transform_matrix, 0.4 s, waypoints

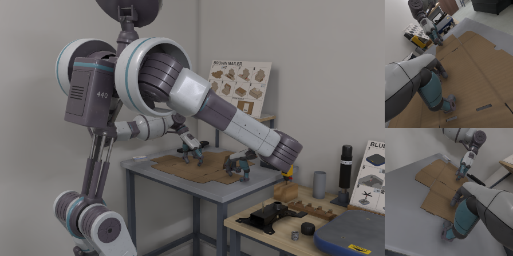R 703 38 7, 1 14 -99, 6 99 14, 32, tips 24 22 137, 24 94 139, 8 54 93. L 713 341 14, 10 -1 -100, -9 100 -2, 38, tips 22 -18 143, 22 -98 145, 8 -55 93. Base. Camera -732 -1121 637, 69 70 -21, 71 -70 0
right matrix: -0.998 0.061 0.014 0.703 0.063 0.989 0.137 0.038 -0.005 0.137 -0.991 0.007; gripper: 0.032; thumb: 0.024 0.022 0.137; index: 0.024 0.094 0.139; middle: 0.008 0.054 0.093
left matrix: -0.991 -0.092 0.098 0.713 -0.094 0.996 -0.010 0.341 -0.097 -0.019 -0.995 0.014; gripper: 0.038; thumb: 0.022 -0.018 0.143; index: 0.022 -0.098 0.145; middle: 0.008 -0.055 0.093
base: 0.000 0.000 0.000

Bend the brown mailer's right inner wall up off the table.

right matrix: -0.998 0.063 0.013 0.705 0.064 0.989 0.135 0.055 -0.004 0.136 -0.991 -0.001; thumb: 0.024 0.021 0.137
left matrix: -0.992 -0.094 0.087 0.714 -0.094 0.996 0.007 0.340 -0.087 -0.002 -0.996 -0.005; gripper: 0.043; thumb: 0.024 -0.016 0.143; index: 0.021 -0.107 0.147
